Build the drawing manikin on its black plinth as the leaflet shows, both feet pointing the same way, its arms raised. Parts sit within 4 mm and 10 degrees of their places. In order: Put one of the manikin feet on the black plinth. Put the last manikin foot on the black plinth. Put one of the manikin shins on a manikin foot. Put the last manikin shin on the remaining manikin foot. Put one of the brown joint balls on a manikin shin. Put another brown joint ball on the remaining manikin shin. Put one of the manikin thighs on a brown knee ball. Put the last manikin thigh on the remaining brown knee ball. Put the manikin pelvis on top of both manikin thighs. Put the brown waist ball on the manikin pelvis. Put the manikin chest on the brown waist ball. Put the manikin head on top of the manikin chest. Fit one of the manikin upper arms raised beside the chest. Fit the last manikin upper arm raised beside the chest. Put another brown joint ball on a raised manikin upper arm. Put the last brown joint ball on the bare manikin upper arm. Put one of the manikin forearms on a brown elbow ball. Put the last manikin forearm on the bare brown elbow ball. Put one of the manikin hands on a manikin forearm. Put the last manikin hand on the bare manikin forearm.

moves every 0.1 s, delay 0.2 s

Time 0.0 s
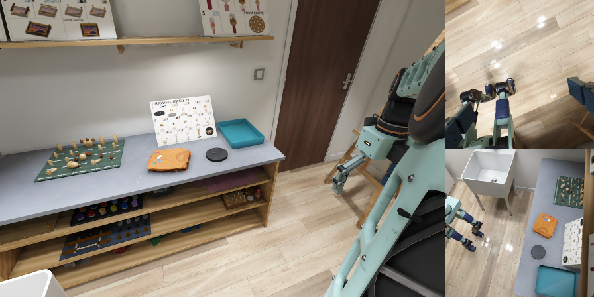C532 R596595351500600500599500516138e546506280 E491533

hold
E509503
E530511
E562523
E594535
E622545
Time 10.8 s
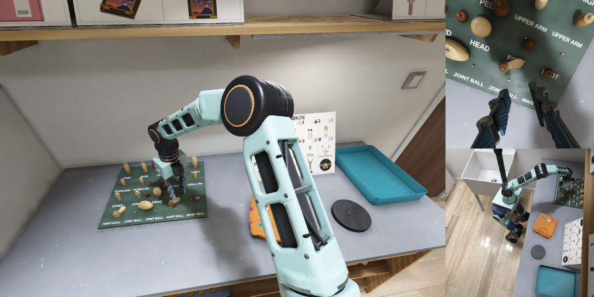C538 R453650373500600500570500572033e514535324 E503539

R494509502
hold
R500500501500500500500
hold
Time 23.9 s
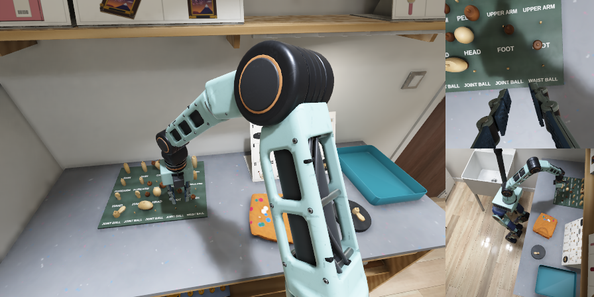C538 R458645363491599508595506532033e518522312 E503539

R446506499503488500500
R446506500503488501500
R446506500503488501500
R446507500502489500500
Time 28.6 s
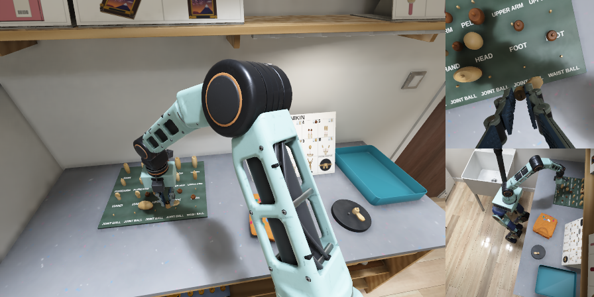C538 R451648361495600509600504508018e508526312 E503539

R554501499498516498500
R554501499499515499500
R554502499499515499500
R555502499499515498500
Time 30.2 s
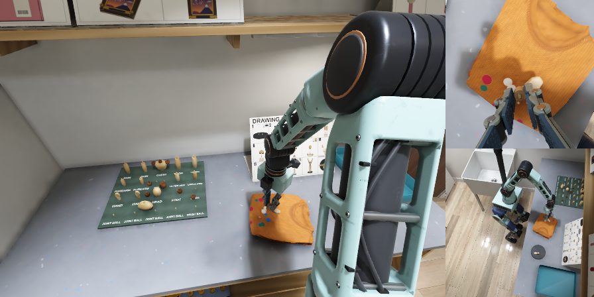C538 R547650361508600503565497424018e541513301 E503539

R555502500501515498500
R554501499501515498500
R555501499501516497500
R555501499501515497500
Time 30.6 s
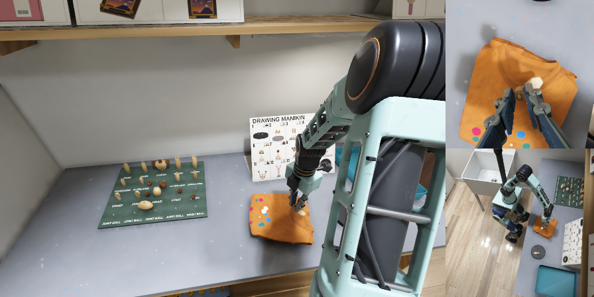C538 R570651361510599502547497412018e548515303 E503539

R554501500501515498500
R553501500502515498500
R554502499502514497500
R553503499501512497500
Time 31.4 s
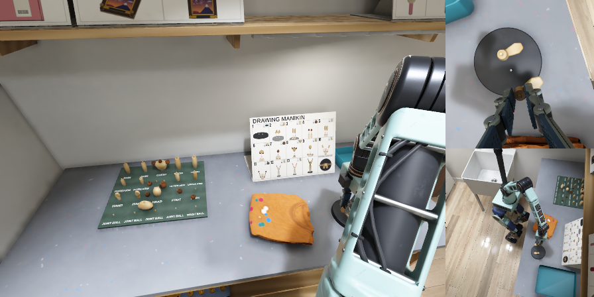C538 R618653360516599499504498400018e565524309 E503539

R509508500501504498500
hold
hold
hold
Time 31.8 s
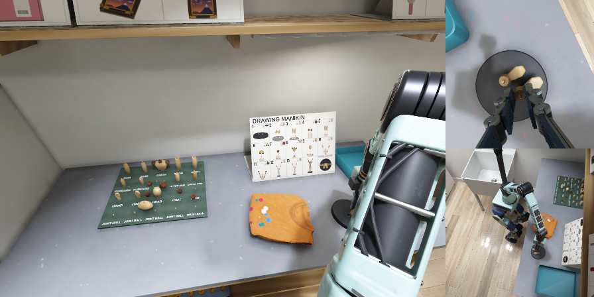C538 R626657360518598499494500400018e570529312 E503539

R498502504
R496504507
R496504507501499500500
R498503505
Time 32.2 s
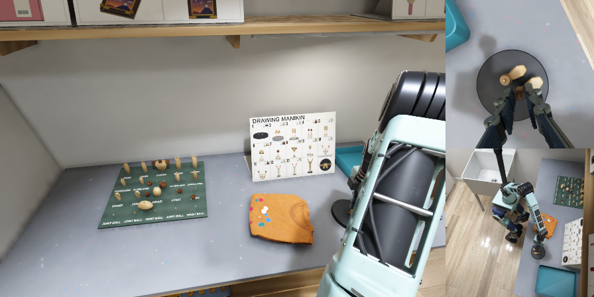C538 R625658361518598499495500400018e570529313 E503539

R499503503
R499504502
R499504501
R500505500
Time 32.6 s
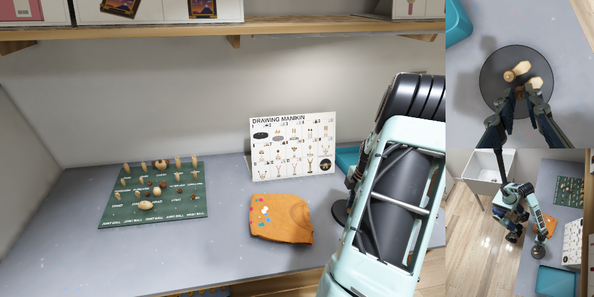C538 R624659363518598500495501400018e570530314 E503539

R500506500
R500506500
R500506500
R500506501
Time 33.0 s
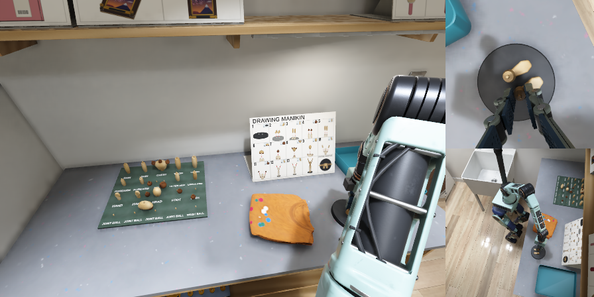C538 R624661363518598500495501400018e570532315 E503539

R499504501
hold
hold
R500500500
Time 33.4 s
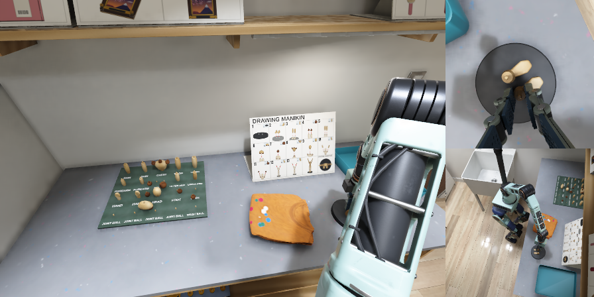C538 R624663363518598500495501400018e570533316 E503539

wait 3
R500500500500500500512
hold
hold
R500500500
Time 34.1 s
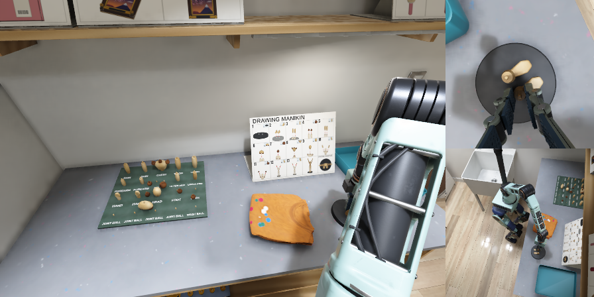C538 R624663363518598500495501400022e570533316 E503539

hold
hold
R499490501500498501500
R495480502501495501500
R481475509503491501500
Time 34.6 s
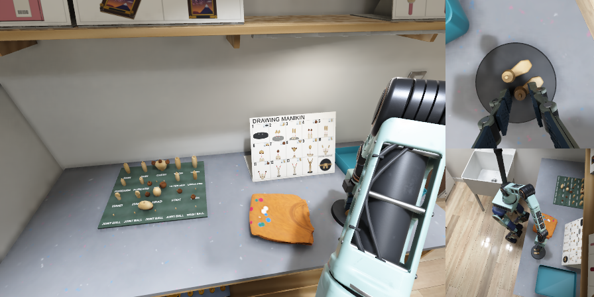C538 R624663363518598500496501400030e570533315 E503539

R466478516504488502500
R456482522503489501500
R452486523502490501503
R449488524503490501500
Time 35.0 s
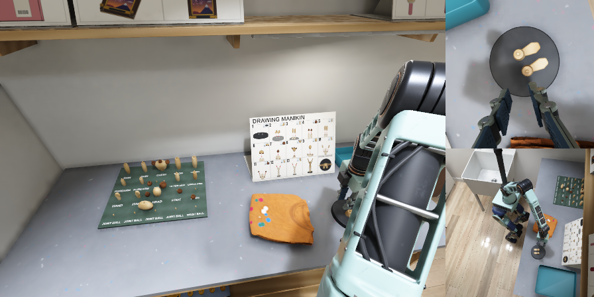C538 R614653368515599507510506401030e567526310 E503539

R450488524504489501500
R451489523504488501500
R451490524504488501500
R450490524504488500500
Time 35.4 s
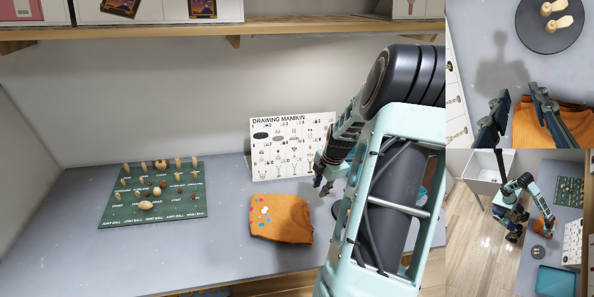C538 R592647378513598514526511404033e557521308 E503539

R450489525504488500500
R450489524504488500500
R451489523504489500500
R450490523505489499500e486498500
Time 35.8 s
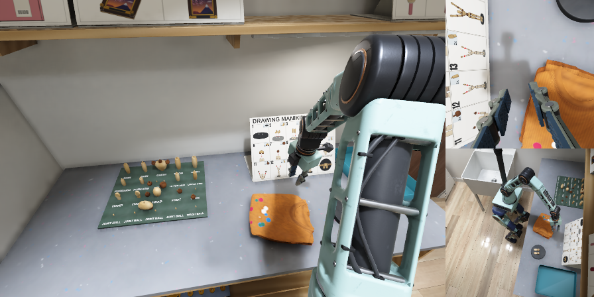C538 R570643389510597522542516411033e549518308 E503539

R450491523505489499500
R449492522505489499500
R448492521505488499500
R448493519505488498500
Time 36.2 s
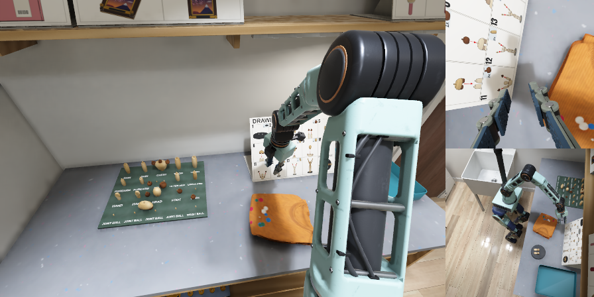C538 R548638399507595530557521420033e542517308 E503539

R449494518505489498500
R447495518505489498500
R447495517505489498500
R446497516505488497500
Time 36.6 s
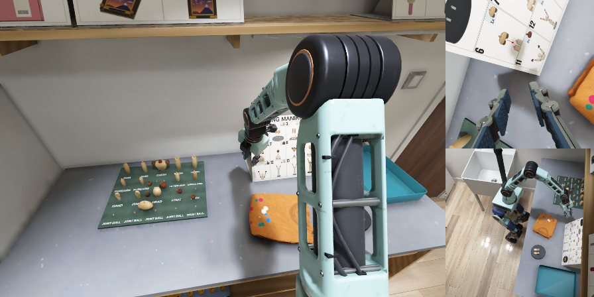C538 R525635407504592538570524433033e533518310 E503539

R447498514506488497500
R446499513506489497500
R446500512506489497500
R444500511506488496500
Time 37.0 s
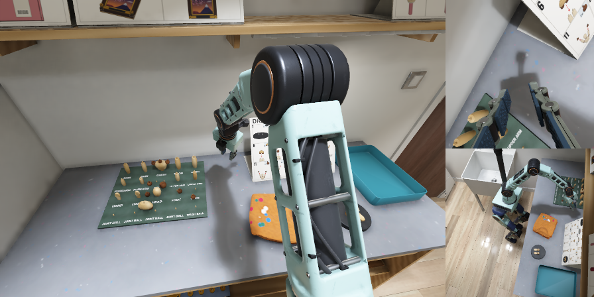C538 R502634413501589545582525448033e523521312 E503539

R445502510507489496500
R445503508507489496500
R445504507507489495500e470515500
R445505505507489495500e468517499
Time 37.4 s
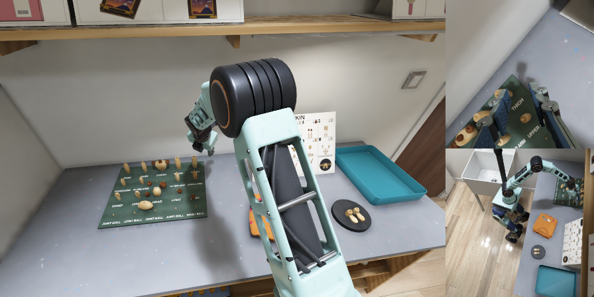C538 R478635418498585553591524465033e509526313 E503539

R444507504507489495500e466518497
R444507503507490495500e465521497
R445507503506490495500e466523496
R445508503506490495500e467526496
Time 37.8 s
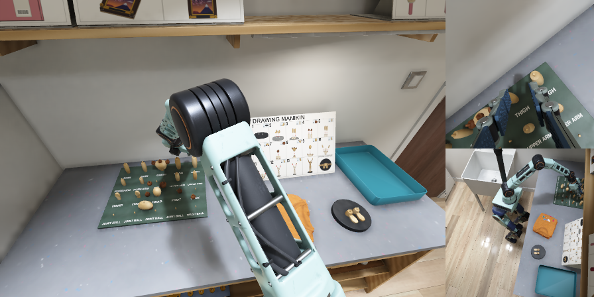C538 R453637420495580560597519483033e495533313 E503539

R444508503507490494500e468529496
R444508503507492495500e471532498
R444508502506493495500
R445511502506492495500
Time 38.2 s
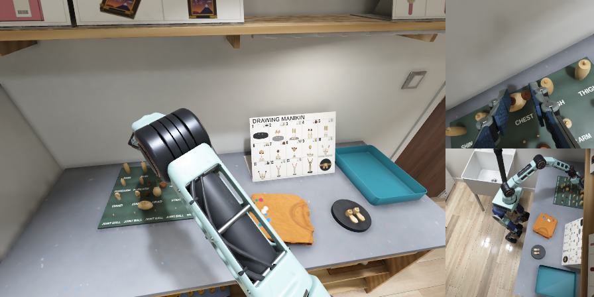C538 R429641420493574566599511498033e481545312 E503539

R449514502507491495500
R464516503506493496500
R479515502504495497500
R492509502
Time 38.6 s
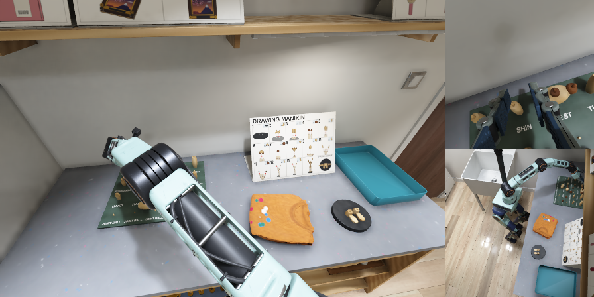C538 R407646421491569572599503510033e471562312 E503539

R498502500501499500500
R500500500
hold
R500502501
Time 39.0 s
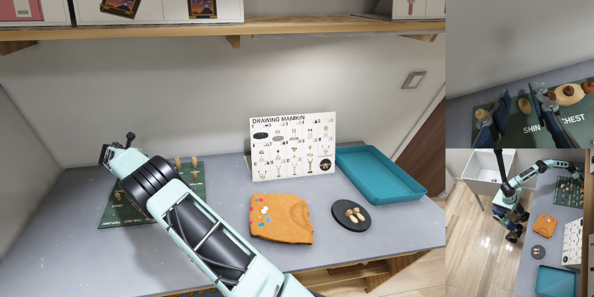C538 R403649421490568573599501513033e468570312 E503539

R500511501
R499522501
R499529501501499500500
R500530500
